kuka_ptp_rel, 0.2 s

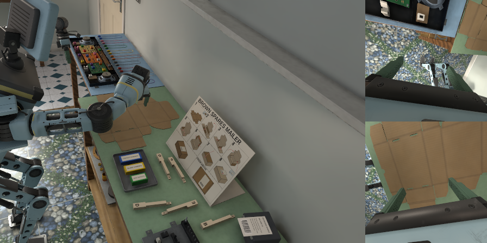R joints 125 19 -78 63 96 -95 -44, 634 -101 130, -3 20 -98, 100 0 -3, 110. L joints 68 85 -17 111 110 -98 23, 412 426 144, 6 -33 -94, -8 -94 33, 110. Torso joints 319. Base. Camera 174 -1268 1017, 44 66 -61, 88 -45 14

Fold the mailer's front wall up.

R: PTP_REL {A1 0.11, A2 0.08, A3 0.03, A4 0.20, A5 0.04, A6 -0.06, A7 0.14}
L: PTP_REL {A1 7.88, A2 -3.82, A3 -6.09, A4 -0.10, A5 0.38, A6 -1.06, A7 -0.48}
